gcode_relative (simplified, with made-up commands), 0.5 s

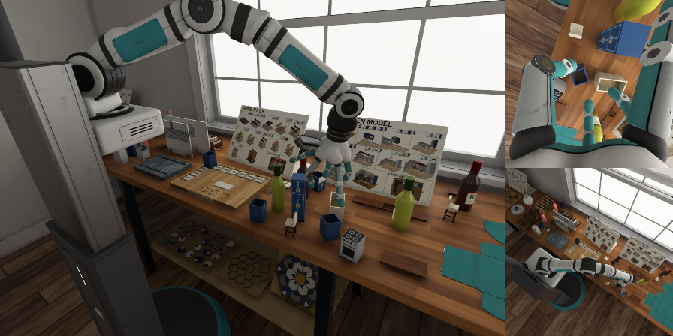R 377 -538 196, 1 21 -98, 90 -42 -8, 70, tips 0 -43 147, 113 -37 129, 25 35 147, -25 35 147, -111 -36 131. Base. Camera -320 -803 614, 71 54 -45, 58 -81 -6

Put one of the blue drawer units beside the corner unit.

G91 G1 X1.1 Y-25.9 Z-19.1 A-4.8 B-6.9 C47.1 S70.2
